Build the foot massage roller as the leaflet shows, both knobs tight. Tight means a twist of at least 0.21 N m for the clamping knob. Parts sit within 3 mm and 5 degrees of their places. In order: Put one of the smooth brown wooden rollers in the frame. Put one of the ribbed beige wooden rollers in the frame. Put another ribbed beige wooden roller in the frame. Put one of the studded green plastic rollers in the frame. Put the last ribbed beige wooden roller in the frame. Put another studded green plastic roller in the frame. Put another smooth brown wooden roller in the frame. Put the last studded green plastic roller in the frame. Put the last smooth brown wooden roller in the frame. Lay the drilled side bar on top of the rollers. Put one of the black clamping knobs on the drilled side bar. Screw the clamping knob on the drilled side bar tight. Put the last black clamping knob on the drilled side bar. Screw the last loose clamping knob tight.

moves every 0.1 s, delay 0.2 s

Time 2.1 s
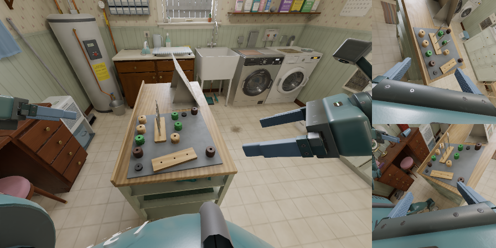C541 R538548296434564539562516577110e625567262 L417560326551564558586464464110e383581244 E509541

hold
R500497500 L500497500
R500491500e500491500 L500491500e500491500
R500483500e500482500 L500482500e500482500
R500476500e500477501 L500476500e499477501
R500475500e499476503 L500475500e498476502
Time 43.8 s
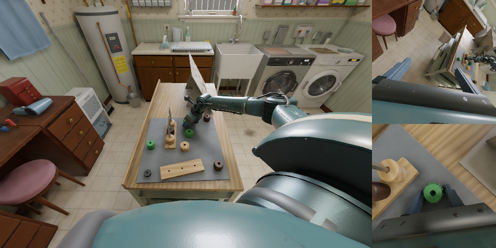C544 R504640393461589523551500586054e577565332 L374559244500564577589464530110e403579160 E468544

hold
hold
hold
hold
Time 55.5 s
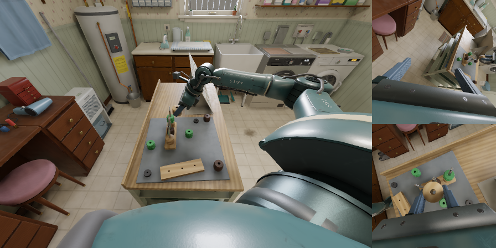C544 R492597368449586508516500599042e588550331 L374559244500564577589464530110e403579160 E468544

hold
hold
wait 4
R489505502
R478510504
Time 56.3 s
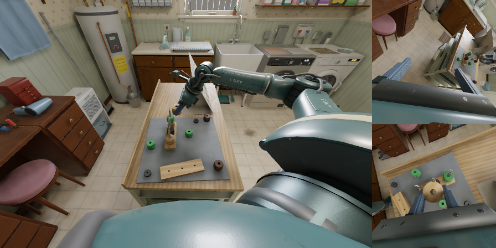C544 R492596369449586508515500599042e588550331 L374559244500564577589464530110e402579160 E468544

R475514505
R479514504
R488514502500500500500
R496514501
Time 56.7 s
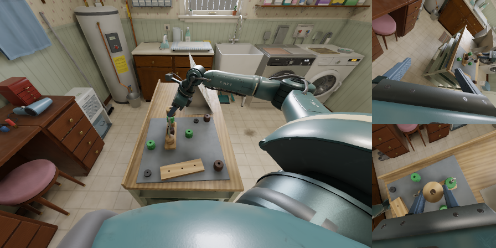C544 R484601370449586507514500599042e581553334 L374559244500564577589464530110e403579160 E468544

R500513501
R501510500
R500505499
hold
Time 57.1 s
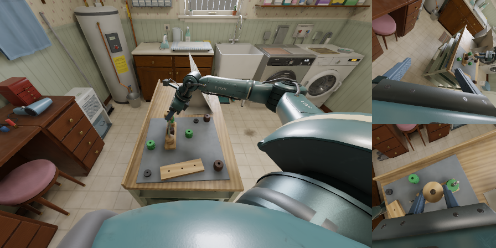C544 R482607370449586507514500599042e578556335 L374559244500564577589464530110e402579160 E468544

R500500500
hold
R500502500
R500510500
R500520500
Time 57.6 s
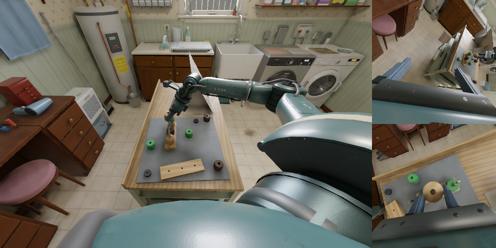C544 R482607370449586507514500599042e578556335 L374559244500564577589464530110e402579160 E468544

R500531500
R500536500
R501530500
R501520500
